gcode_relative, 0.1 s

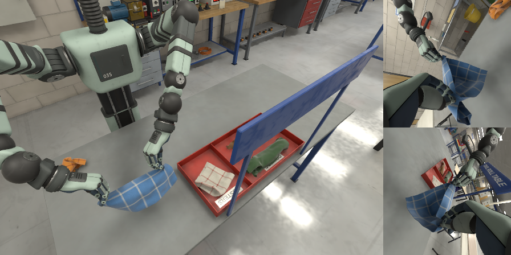R 572 -240 232, 30 -1 -95, 22 97 6, 0, tips 14 43 104, 18 54 105, 4 45 105, -10 44 102. L 564 -47 231, 31 -2 -95, -24 97 -9, 0, tips 13 -36 104, 16 -49 105, 4 -46 106, -10 -41 103. Base. Camera 922 -155 770, -58 39 -72, 57 82 -1

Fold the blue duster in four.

T1 G91 G1 X-3.5 Y0.3 Z-5.4 A-0.2 B-0.1 C0.2 S0.0
T2 G91 G1 X-3.0 Y0.1 Z-5.1 A0.1 B0.1 C-0.3 S0.0
